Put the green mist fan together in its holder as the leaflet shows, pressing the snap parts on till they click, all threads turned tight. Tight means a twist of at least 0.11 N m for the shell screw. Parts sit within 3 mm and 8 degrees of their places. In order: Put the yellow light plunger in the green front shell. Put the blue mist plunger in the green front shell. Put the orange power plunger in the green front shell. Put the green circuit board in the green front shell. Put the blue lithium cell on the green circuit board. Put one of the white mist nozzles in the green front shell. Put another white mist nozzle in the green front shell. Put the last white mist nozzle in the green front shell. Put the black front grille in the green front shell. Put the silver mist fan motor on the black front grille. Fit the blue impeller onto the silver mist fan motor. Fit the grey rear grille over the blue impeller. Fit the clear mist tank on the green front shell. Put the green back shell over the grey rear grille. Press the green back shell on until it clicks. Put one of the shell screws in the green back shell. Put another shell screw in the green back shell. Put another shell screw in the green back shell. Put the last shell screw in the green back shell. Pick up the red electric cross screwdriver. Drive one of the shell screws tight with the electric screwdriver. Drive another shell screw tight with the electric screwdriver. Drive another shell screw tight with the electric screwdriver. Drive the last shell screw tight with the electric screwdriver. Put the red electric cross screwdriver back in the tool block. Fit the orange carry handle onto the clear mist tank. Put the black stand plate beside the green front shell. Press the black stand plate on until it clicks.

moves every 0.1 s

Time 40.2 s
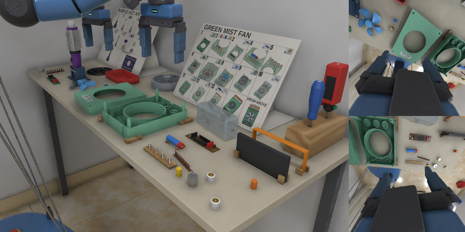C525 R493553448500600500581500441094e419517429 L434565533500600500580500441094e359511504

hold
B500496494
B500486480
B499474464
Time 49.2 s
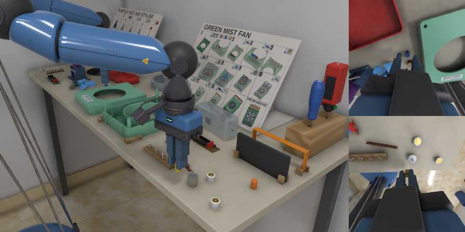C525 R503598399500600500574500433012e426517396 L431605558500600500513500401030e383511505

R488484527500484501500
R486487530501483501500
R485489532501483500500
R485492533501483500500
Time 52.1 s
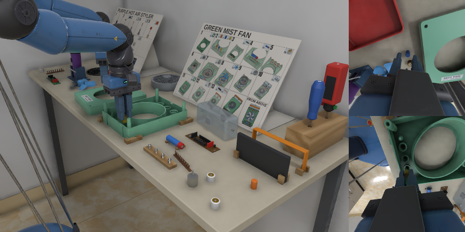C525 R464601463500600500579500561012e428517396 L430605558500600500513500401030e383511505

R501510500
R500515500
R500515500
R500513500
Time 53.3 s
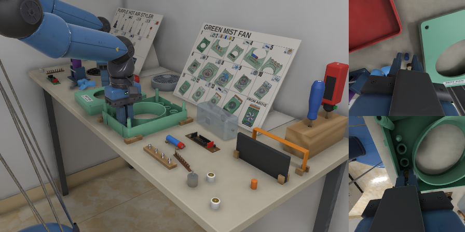C525 R464609463500600501579500561012e429517399 L431609558500600500513500401030e384510506

L500502500
hold
hold
R500501499500501500510 L500499500500500500477
R500501499500501500503
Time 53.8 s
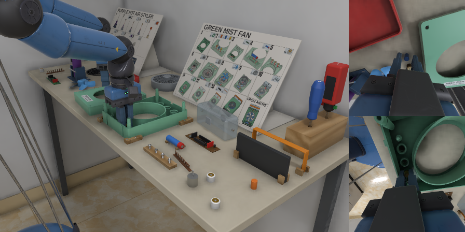C525 R464609463500600501579499561012e429517399 L431609558500600500513500401030e385510507

L500500500
hold
R500500500
hold
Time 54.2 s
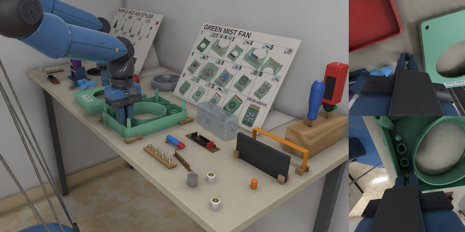C525 R464609463500600501580500560015e429517399 L431609558500600500513500401013e385510507

R500498500 L500499500
R500493500 L500495500
R500487500 L500490499500501500500
R500483500 L501480495500505500500
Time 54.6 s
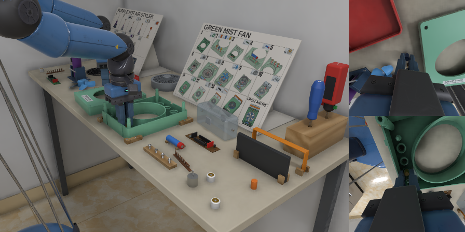C525 R465606463500600501580500560015e429517397 L431607558500600500513500401013e383511505

R500480499 L503471489500510500500
R502474497500505501500 L506471479500512500500
R506467494500511501500 L509475469499514500500
R514465488499514500500 L512481460499515500500
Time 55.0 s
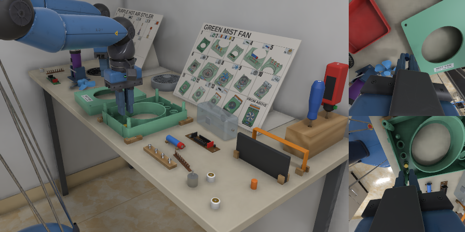C525 R466594462499600501584500554015e427517394 L434595549500600501495501400013e377514496

R521467482499516500515 L515486454500516500500
R529473477500517500500 L516492450500517500500
R534481472500517500500 L516495449499517500500
R536488470499517500500 L517497450499517500500
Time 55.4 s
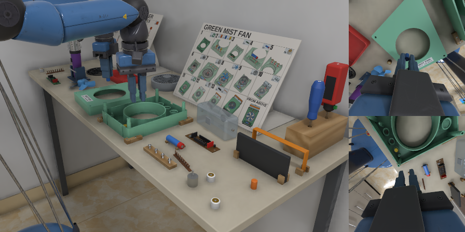C525 R478582452499600501595500531015e424517392 L440591528500600501471501404013e373516488

R538494469499517500500 L517498450499517500500
R539497468499517500500 L517497450499517500500
R538496468499517500500 L517496450499517500500
R536491471499516499500 L517496450499517500500
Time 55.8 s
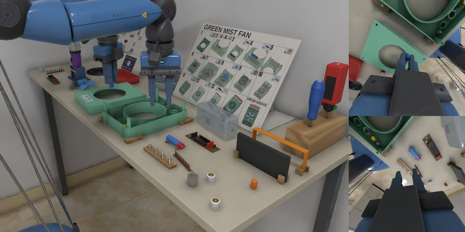C525 R494580438499600501600501506030e427517396 L448589506500600501447500415013e372516484

R531487474499515499500 L517498450500517500500
R523490481499512499500 L516503450500517500500
R514496488499508500500 L515509451499516500500
R507498494 L515515453499514500500
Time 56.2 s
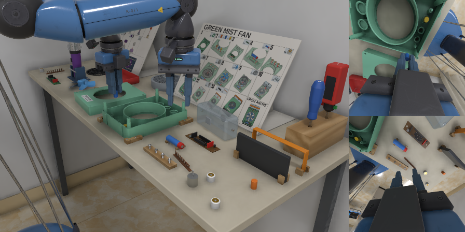C525 R505576430499600501599501488030e431517398 L455590484500600501427500431013e377516481

L513518457499511500500
L509516468499506499500
L506514480
L503513491
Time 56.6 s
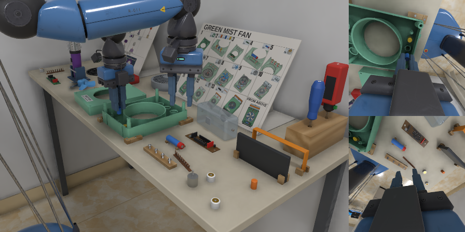C525 R505576429499600500599501487030e432517398 L459598470500600501421500439013e383514478

L501511497
hold
L500502500
hold
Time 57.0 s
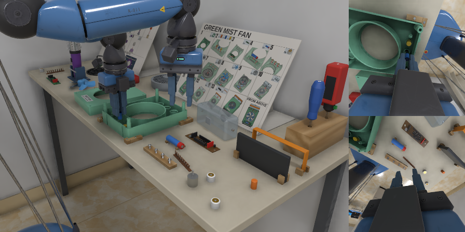C525 R505576429499600500599501487030e432517398 L459601469500600500421500439013e385514478

hold
L500501500
R500500500 L500504501
L501510501
